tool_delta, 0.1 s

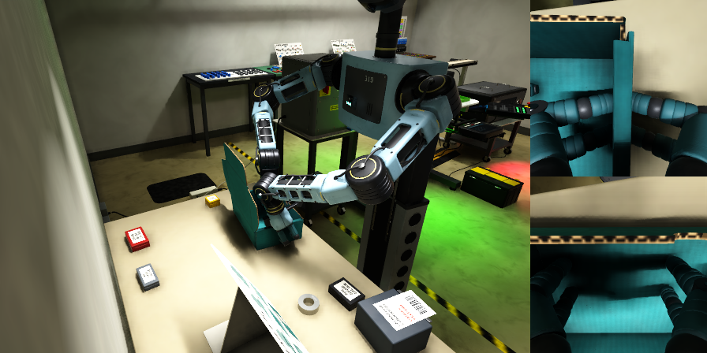R 8 673 1011, -1 100 0, 39 0 -92, 97, tips 18 -56 130, 19 57 131, -19 56 131, -19 -55 131. L 68 679 872, 29 95 11, 38 -1 -92, 2, tips 19 11 105, 19 -8 103, -19 -9 105, -19 11 106. Base. Camera 689, 0 46 89, 100 1 0

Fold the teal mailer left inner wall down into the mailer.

R501497510500501500497t500500501i500497501m500502500r500497500 L499501498501500500498t500489491i500517489m500512490r500483484 B500500500
